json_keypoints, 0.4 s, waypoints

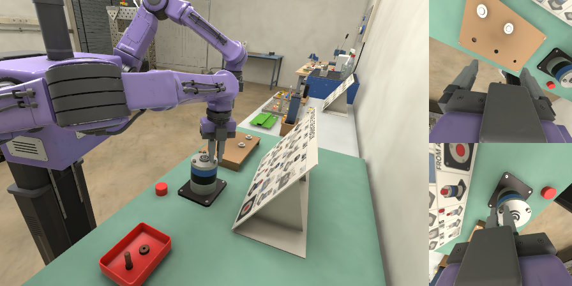R 488 16 140, 0 0 -100, -92 -38 0, 15. L 491 310 197, 0 0 -100, 0 -100 0, 94. Base. Camera 562 -557 488, -12 88 -46, 98 17 7
{"right": {"points": [487.6, 16.2, 260.3, 503.9, 22.6, 140.3, 471.6, 9.1, 140.2]}, "left": {"points": [491.4, 309.2, 317.5, 491.0, 252.5, 197.4, 491.1, 366.5, 197.6]}, "base": [0.0, 0.0, 0.000]}

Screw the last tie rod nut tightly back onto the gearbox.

{"right": {"points": [487.2, 16.4, 256.5, 490.6, 33.4, 136.5, 484.1, -1.0, 136.5]}, "left": {"points": [491.5, 309.3, 317.4, 491.1, 252.6, 197.3, 491.2, 366.6, 197.6]}, "base": [0.1, 0.0, 0.000]}
